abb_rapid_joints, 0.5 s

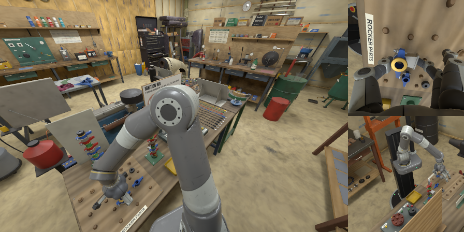R joints 4 23 53 131 -43 43 27, 352 273 56, 3 2 -100, 83 56 3, 55, tips 0 -41 176, 30 99 175, 0 37 178, -30 95 176. Torso joints 695. Camera 19 121 769, 73 -33 -60, -41 -91 0
MoveAbsJ [4.2,23.0,52.8,130.8,-42.8,43.3,26.7], vmax, fine, tool0;
g_MoveTo 55.3;
Set_thumb [0.0,-41.3,175.6];
Set_index [30.3,99.1,175.1];
Set_middle [0.0,37.3,177.8];
Set_ring [-30.3,95.1,175.6];
Set_torso [695.2];

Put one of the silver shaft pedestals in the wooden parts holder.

MoveAbsJ [0.2,26.9,47.8,131.2,-46.8,39.4,31.6], vmax, fine, tool0;
g_MoveTo 40.3;
Set_thumb [0.0,-27.0,172.7];
Set_index [30.3,99.0,175.2];
Set_middle [0.0,16.2,172.7];
Set_ring [-30.3,95.2,175.5];
